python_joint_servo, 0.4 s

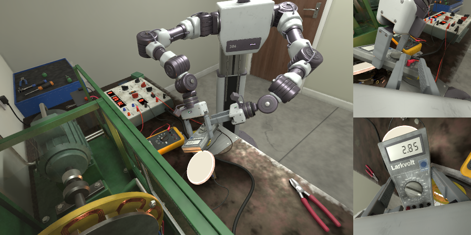R joints 92 54 -102 99 -47 -14 -16, 630 -273 107, 52 20 -83, -42 -79 -45, 87. L joints 71 1 -74 51 -48 30 -154, 567 -225 140, -15 -92 -37, -94 24 -23, 30. Torso joints 803. Camera 1199 -296 676, -78 -9 -62, -3 99 -11
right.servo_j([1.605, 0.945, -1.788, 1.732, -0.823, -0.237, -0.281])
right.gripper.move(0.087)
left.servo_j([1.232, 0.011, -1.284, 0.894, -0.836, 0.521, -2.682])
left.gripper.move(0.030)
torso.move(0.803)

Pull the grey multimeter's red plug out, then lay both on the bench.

right.servo_j([1.606, 0.944, -1.788, 1.734, -0.824, -0.237, -0.280])
right.gripper.move(0.078)
left.servo_j([1.233, -0.071, -1.336, 0.742, -0.789, 0.620, -2.718])
left.gripper.move(0.026)
